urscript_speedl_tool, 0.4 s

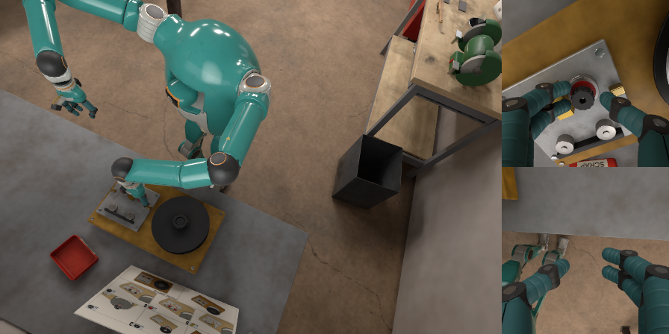R -485 895 613, 1 100 1, -95 0 30, 36, tips 0 -27 146, 12 26 147, -12 26 147. L -264 1006 339, -1 100 -1, 60 0 -80, 31, tips 0 25 145, 12 -24 147, -12 -24 146. Base. Camera 1103, 13 89 43, 99 -14 0

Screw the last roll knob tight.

speedl(in_tool([0.000, 0.000, 0.000, 0.00, 0.00, 0.00]), a=5) # right
rq_move(182) # right
set_thumb([0.000, 0.000, 0.000]) # right
set_index([0.000, 0.000, 0.000]) # right
set_middle([0.000, 0.000, 0.000]) # right
speedl(in_tool([0.003, 0.000, -0.001, 0.00, 0.00, -1.07]), a=5) # left
rq_move(191) # left
set_thumb([0.000, 0.000, 0.000]) # left
set_index([0.000, 0.000, 0.000]) # left
set_middle([0.000, 0.000, 0.000]) # left
set_base([0.000, 0.000, 0.000])
